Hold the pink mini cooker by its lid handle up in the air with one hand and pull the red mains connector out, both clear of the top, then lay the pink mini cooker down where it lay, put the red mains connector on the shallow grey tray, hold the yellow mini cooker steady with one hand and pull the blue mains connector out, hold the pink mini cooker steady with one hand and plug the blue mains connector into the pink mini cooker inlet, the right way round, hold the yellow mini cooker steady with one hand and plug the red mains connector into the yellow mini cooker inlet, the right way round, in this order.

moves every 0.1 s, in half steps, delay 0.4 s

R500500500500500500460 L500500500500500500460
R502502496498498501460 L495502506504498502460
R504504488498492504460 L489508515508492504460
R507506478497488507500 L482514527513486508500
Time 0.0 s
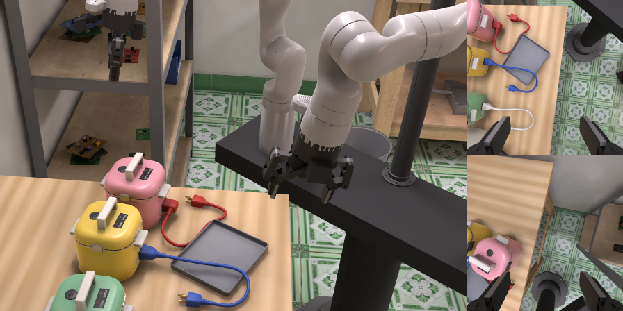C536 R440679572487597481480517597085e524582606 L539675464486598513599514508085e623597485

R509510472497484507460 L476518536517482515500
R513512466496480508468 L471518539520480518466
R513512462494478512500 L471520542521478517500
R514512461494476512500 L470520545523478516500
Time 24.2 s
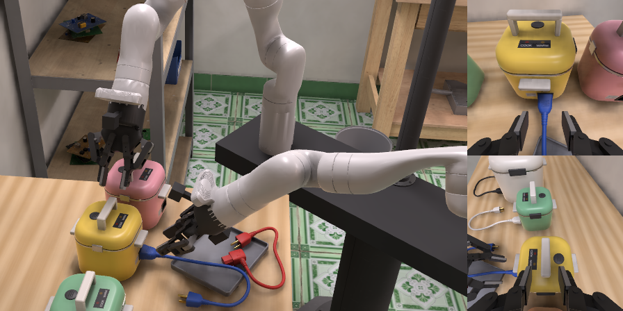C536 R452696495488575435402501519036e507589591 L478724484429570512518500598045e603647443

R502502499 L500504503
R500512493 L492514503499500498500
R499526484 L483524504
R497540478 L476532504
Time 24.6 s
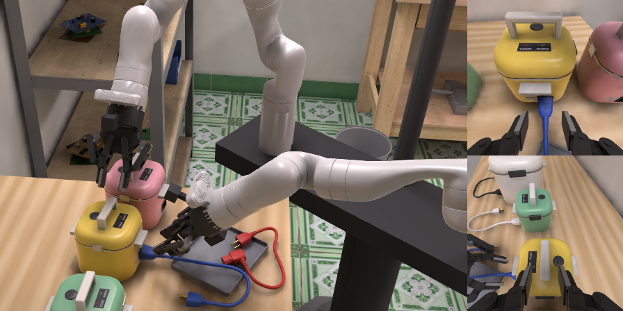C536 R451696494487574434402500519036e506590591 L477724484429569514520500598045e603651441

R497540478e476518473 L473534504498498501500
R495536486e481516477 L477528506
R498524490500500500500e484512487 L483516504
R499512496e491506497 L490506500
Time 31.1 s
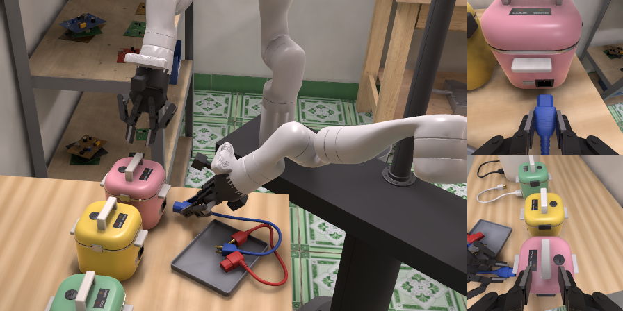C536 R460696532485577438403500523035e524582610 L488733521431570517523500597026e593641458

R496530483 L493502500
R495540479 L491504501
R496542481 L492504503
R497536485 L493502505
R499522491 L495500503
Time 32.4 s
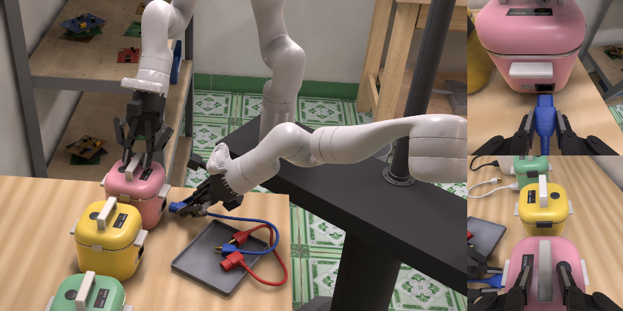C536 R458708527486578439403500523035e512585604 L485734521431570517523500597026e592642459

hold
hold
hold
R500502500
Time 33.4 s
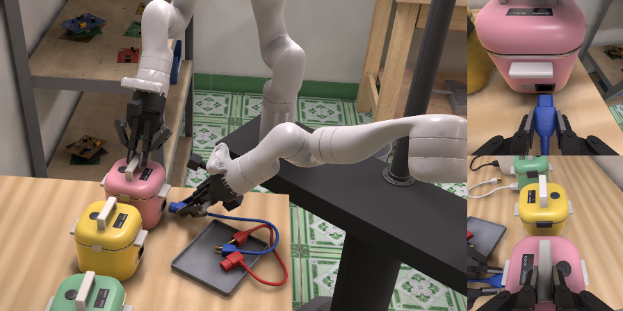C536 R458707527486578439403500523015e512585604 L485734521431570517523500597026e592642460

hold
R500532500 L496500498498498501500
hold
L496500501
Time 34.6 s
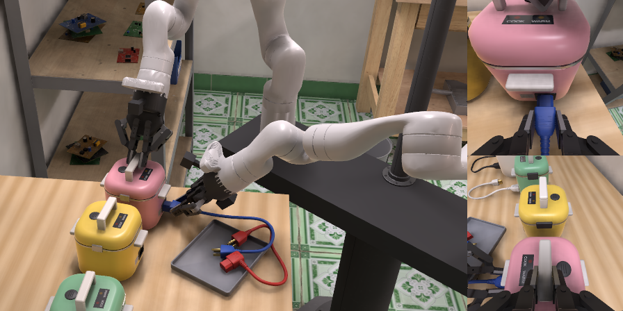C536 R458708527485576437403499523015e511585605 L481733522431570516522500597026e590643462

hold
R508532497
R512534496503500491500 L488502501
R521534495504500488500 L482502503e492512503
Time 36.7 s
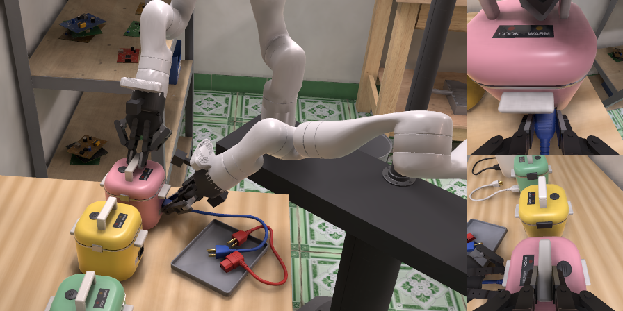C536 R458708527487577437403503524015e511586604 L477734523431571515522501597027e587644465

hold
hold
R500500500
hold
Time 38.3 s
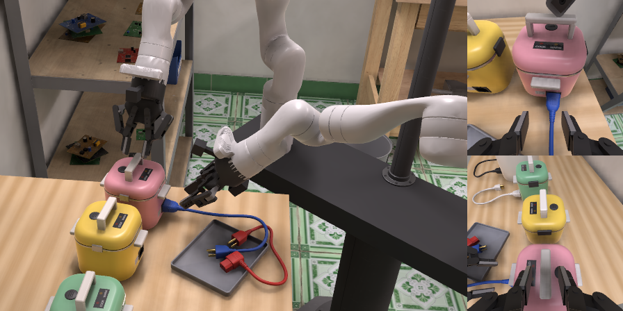C536 R458698526485578439403500523035e520583606 L488723517429570506511502599044e596635461

R489504442497498500500 L547502460497464502500e494486523
R487502443498498501500 L548502457496464501500e491486526
R488502445497498502500 L547504460496464501500e491488528
R489504449 L547504460496464501500e488490528
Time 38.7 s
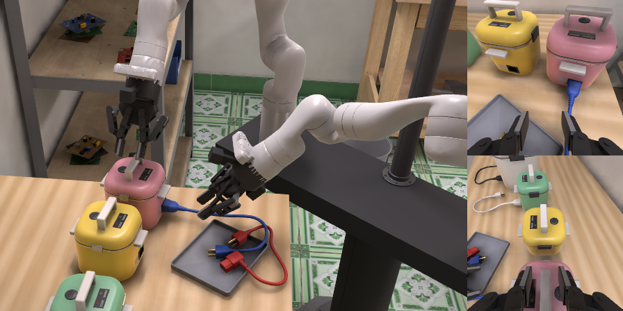C536 R456695517486577438403500522035e517584603 L497722509428569490488503599043e597633460

R492504457497498500500 L546504461496466501500e488492525
R492502464 L544502462497468502500e490494521
R492500471 L534502472498474501500
R495500479498498501500 L524502478497482500500
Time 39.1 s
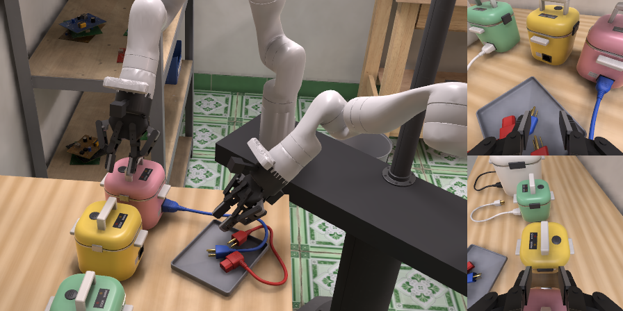C536 R453696504487576436402500521035e511587596 L508723500433568470463504593038e597630464

R496500491 L512502489497490500500
hold
L502500499
R500500500
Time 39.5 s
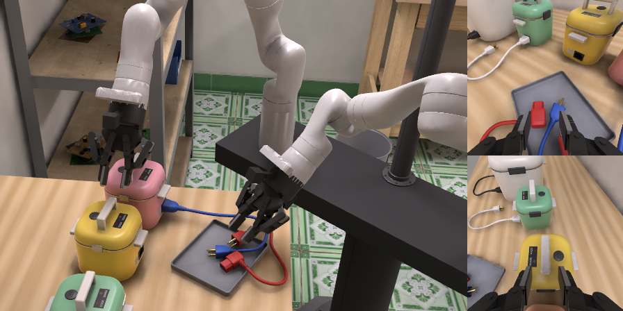C536 R452696496488575435402501519035e508589591 L517723492440566455443504582038e595628468

L499502498
R499512491 L493512493
R497526482500502500500 L488524486
R497540478 L486534483
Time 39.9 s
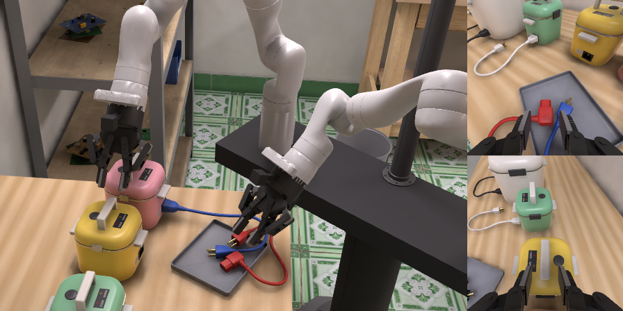C536 R451696495488575435402500519035e507590590 L519723490442566452440505580038e595628469

R497538478 L484538484e483534490
R494536485 L488534489e484532491
R498526490 L494524495e489522495
R499512496 L499512498
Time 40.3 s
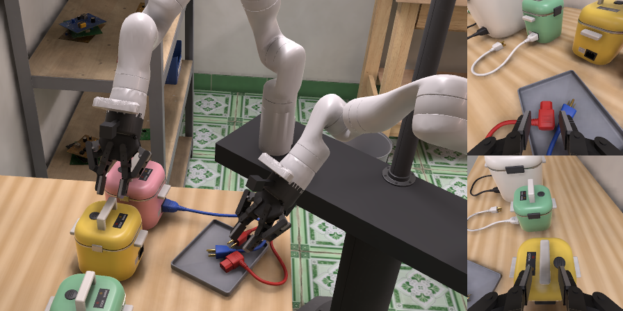C536 R451700492487575435402500520035e505591588 L517726488442566452439505579038e594630469

hold
hold
hold
R500500500500500500464 L500500500500500500462
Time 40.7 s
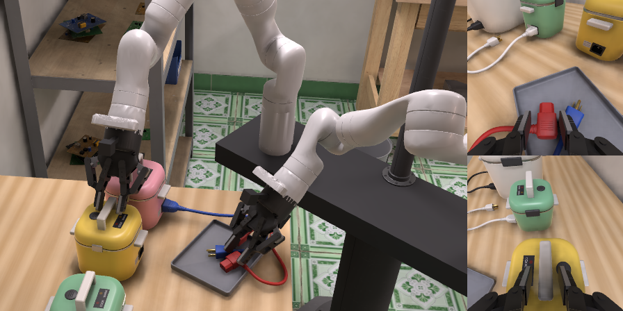C536 R450707489487575435402500520035e500594585 L515733486442566452439505579038e591636467

hold
hold
hold
hold
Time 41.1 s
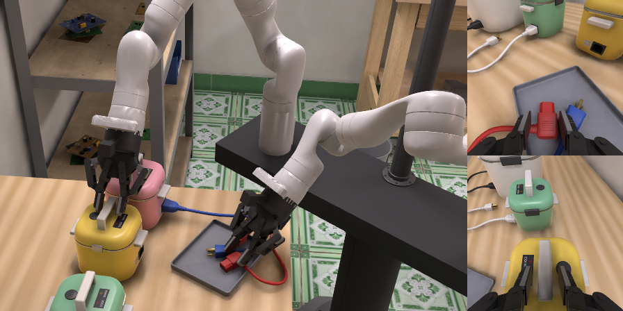C536 R450707489487575435402500520035e499595585 L515733486442566452440505580038e591636467

R500500500
hold
hold
L500486500
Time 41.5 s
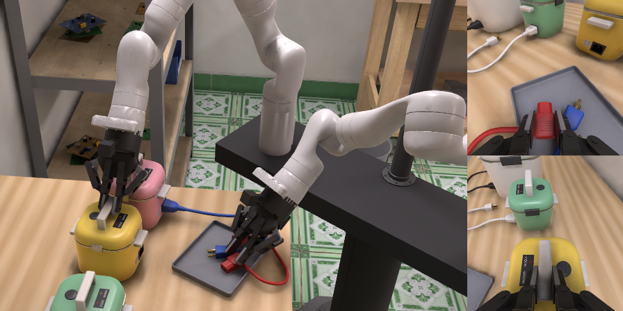C536 R450707489487575435402500520016e499595585 L515733486442566452440505580026e591636467

L500468500500504500500
L498450501500506500500
L499440498500506500500e535460490
L496426501501510502500e544454486
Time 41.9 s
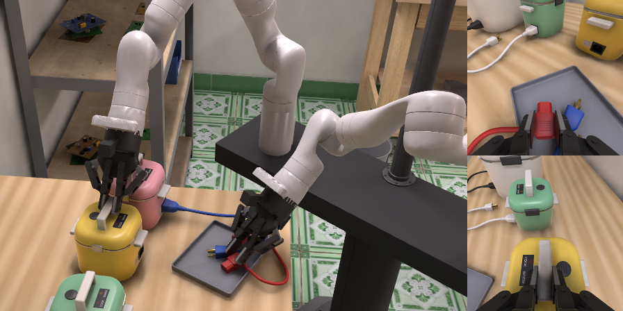C536 R450707489487575435402500520015e499595585 L515733486442566452440505580026e591636467

L492418499501512502500e553450482
L474424498501522502500e558460472
L456436496502530503500e557476460
L445456492503534505500e548496450
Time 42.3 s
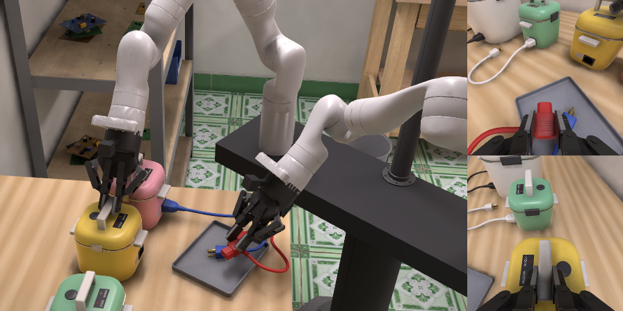C536 R450707489487575435402500520015e499595585 L514721486440565454443505582026e596629466

L442474494503536505500e538512447
L441490492502538503500e526526446
L441496492502538506500
L445502492503534505500
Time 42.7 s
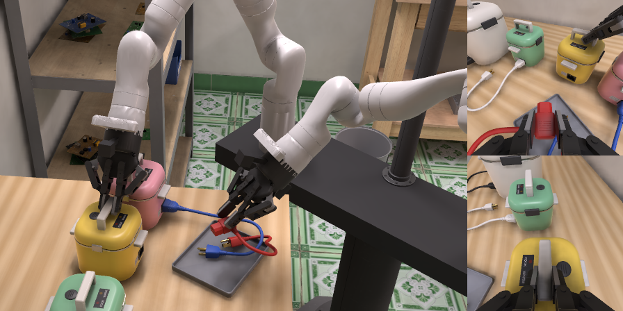C536 R450707489487575435402500520015e499595585 L508706486431564466458504591026e608621461

L451508493503530505500
L457510494502526503500e503524476
L465516495502524503500e499524481
L469516497502522503500e497526482
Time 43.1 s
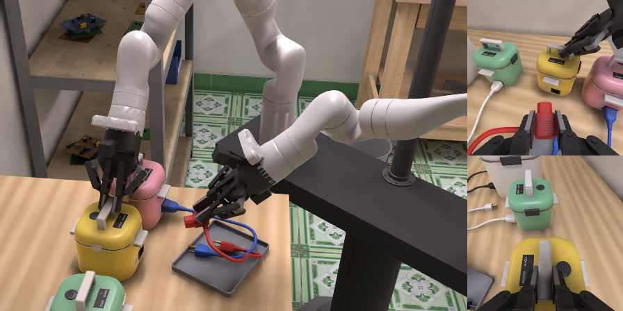C536 R450707489487575435402500520015e499595585 L495704484423563487484502599026e613625450

L474524494501520502500e494528485
R500504500 L475546496502520503500e489552474
R500510500 L482574498502520503500e485574464
R500516500 L487588499502516503500e483576468
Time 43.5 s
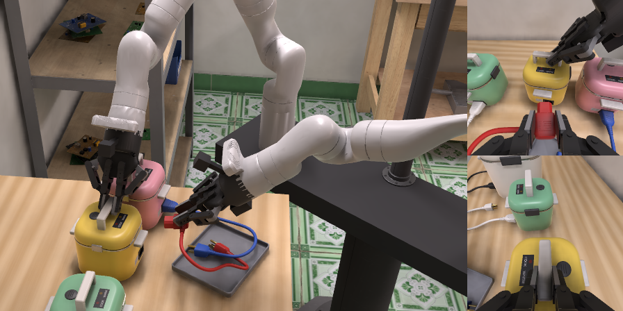C536 R450707489487575435402500520015e499595585 L486706484421561503504500600026e614630445

R500522500 L488576501500510503500e482564481
R500528500 L486562505500504500500
R500532500 L480546507
R500534500 L476524504
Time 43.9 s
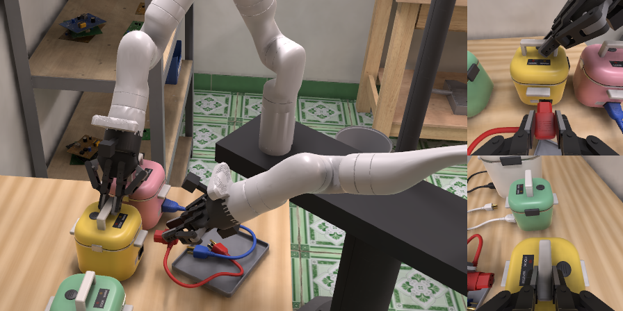C536 R450707489487575435402500520015e499595585 L481718483421560515518499598026e611641440

L480510502
L487502502
hold
hold
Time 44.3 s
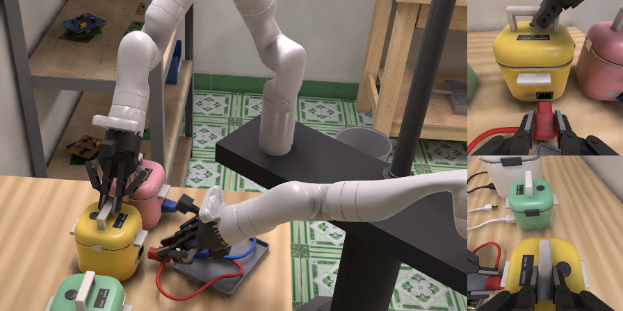C536 R450707489487574434402500519015e498595585 L477729484421559518521499598026e607652438

hold
hold
hold
L499502498
hold
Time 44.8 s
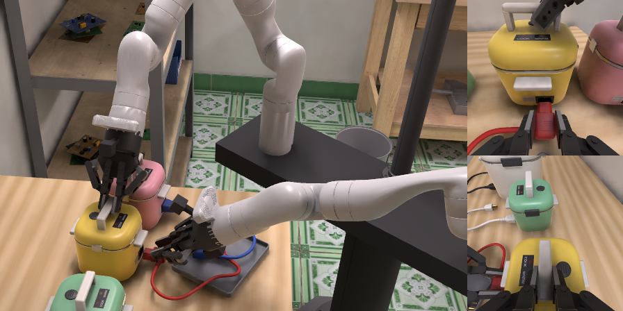C536 R450707489487574434402500519015e498595586 L475730484421559517521499598026e604653440

hold
L497502500502502499500
L497500500503504498500
L494498499
L494500499
L494502502
L491500501
L491500501
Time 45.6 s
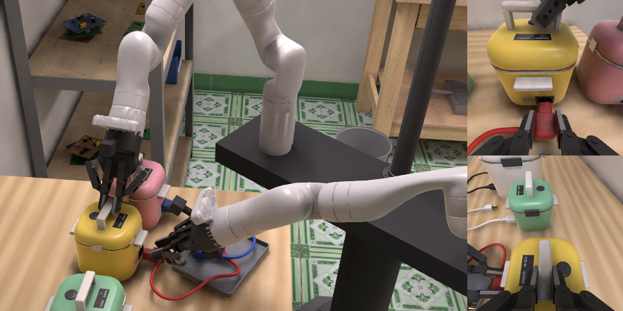C536 R450707489487574434402500519015e498595586 L475730484422560519522498597026e604653440

L491502504
R504534499 L490502502
R506534498502500496500 L487502502
hold
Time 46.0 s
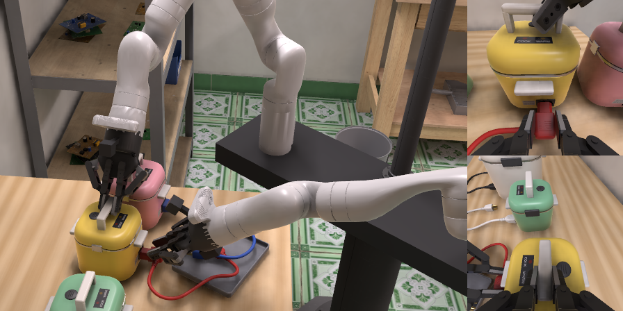C536 R450707489487574434402500519015e498595586 L474730484422560519523498597026e603653440

hold
hold
R513534498501500492500 L488502501
R519534496501500487500 L481502501
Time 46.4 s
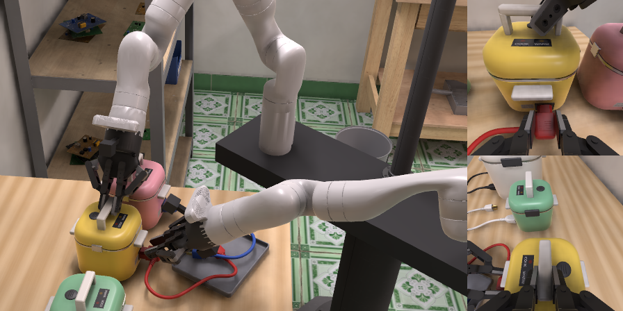C536 R450707489487574434402500519015e498595586 L472730485422560519523498597026e602654441

R525536494501500484500e487512482 L478502503
R531536493501500484500 L478502503
L475502503
R533536494 L469502505
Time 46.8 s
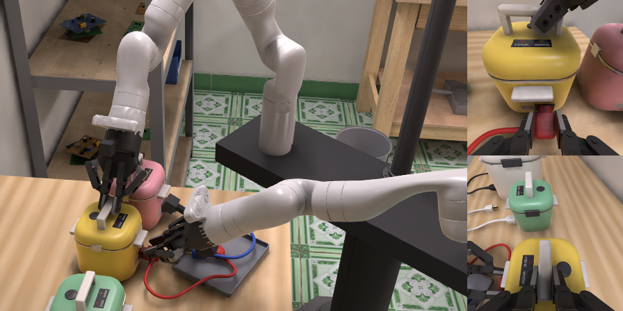C536 R450707489487574434402501520015e497595586 L472730485423560520523498597026e602655441

L466502507
L463502506
hold
hold
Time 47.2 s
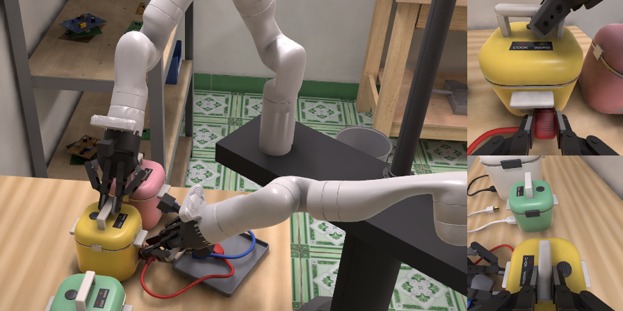C536 R450708489488574433402503520015e497595585 L470730485423561520523497597026e601657441

L482500505
hold
R540536491
R530534494503496491500 L488500504
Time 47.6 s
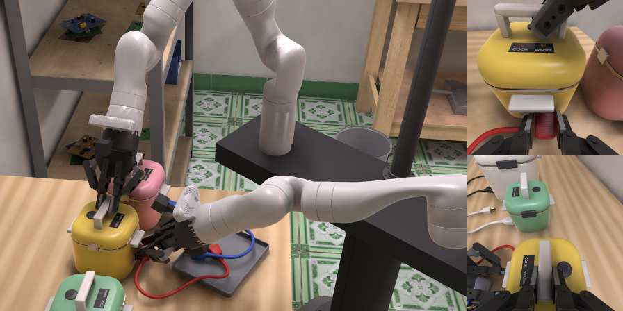C536 R449707489486574434403502522015e498595585 L467730485423561520523497597026e599659442

R519530496504496495500 L495500503
R509528499504498499500 L501500502
R498522501504500502500 L506500501
R496514501
R497504502506500501520 L501500502500500500518
R498502501
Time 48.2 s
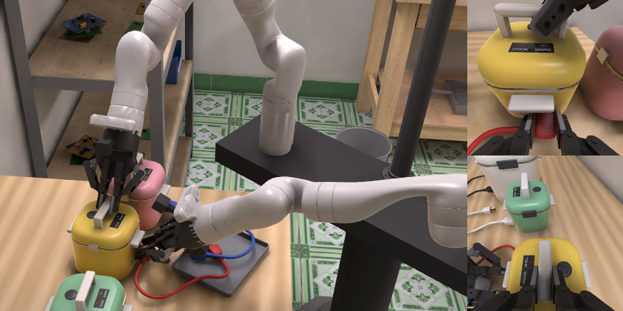C536 R449707489486574434402502522015e498595585 L467730485423560520523498597026e599658442

hold
hold
hold
hold
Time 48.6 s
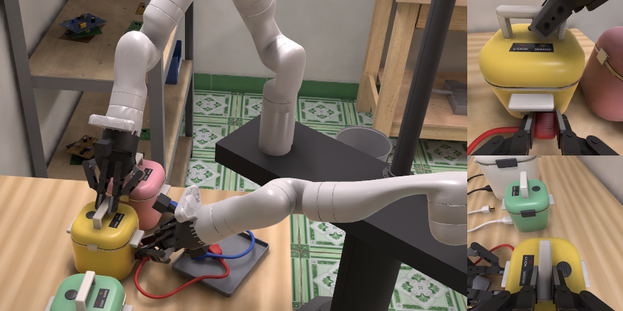C536 R448708489486574434402501522015e498595585 L467730485422560519523498597026e599658442

R500500500
hold
R500496500 L502498499
R501484504 L510486498
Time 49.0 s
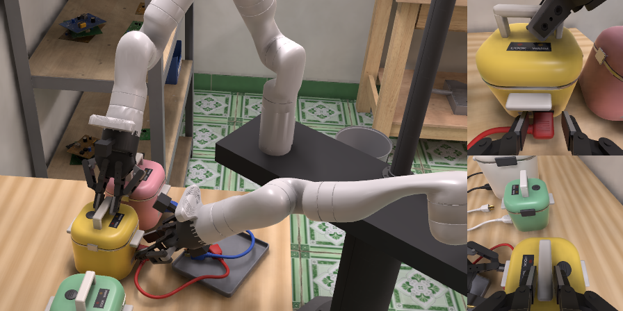C536 R449708489486575435402500522030e499595584 L468730486422560520523498597044e599658442

R503468508 L520468493
R505450514 L532446490
R504438519500500500540 L542434490500500500540
R505426528500500500540 L546424490500500500540
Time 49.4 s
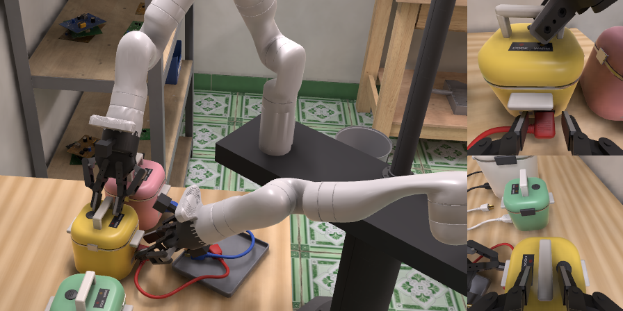C536 R448708489486575436402500522036e500595584 L468730485422560519523498597044e599657442

R508426533500500500540 L546420490499502498540
R508432536500500500540 L545424491499502498540
R508440533502500499540 L540430491502500499540
R506454525502500499533 L531446495502500499531
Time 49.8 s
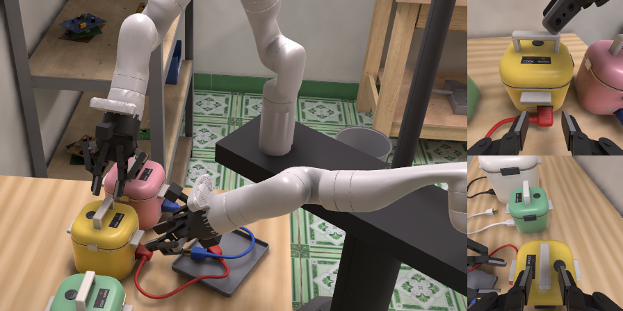C536 R449697492485575435402500522036e507591588 L474719483422559519522498597044e606649439

R504468517 L521462495
R500488510 L509482499
hold
R500500500
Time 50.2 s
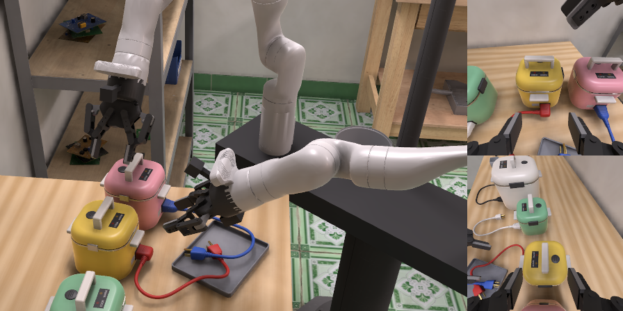C536 R451682500485575435403500522067e517586596 L484703481422559519522498597068e618639436

hold
L500500500
hold
hold
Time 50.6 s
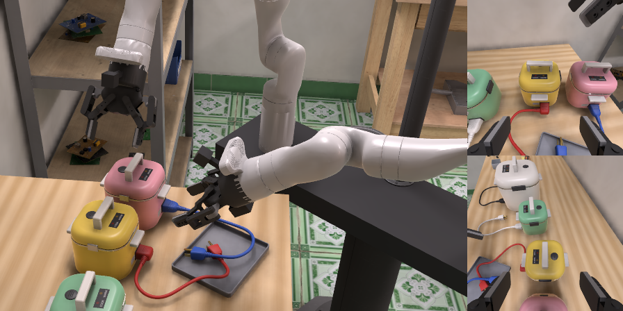C536 R451678502485575435403500522085e519584598 L487697481422560519522498597085e621636436

hold
hold
hold
hold
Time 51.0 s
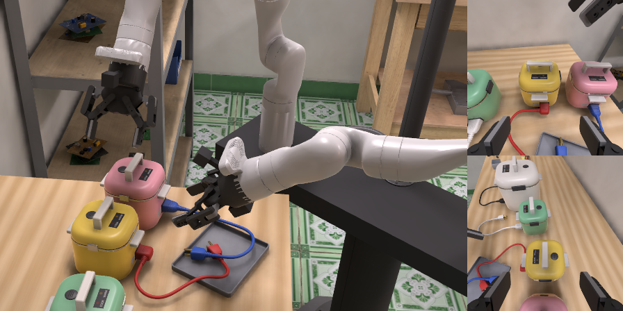C536 R451678502485575435402500522085e519584598 L487698481422560519523498597085e621637436

hold
hold
hold
hold
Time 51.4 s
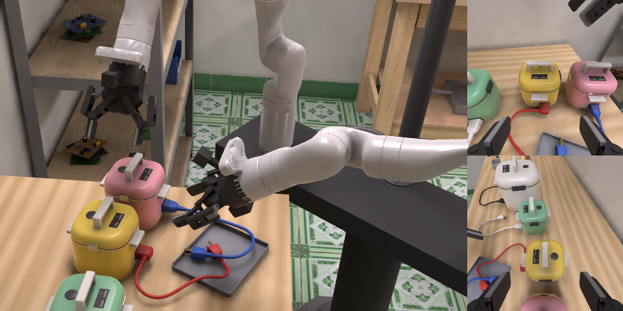C536 R451678502485575435402500522085e519584598 L487698481422560519523498597085e621637436

done
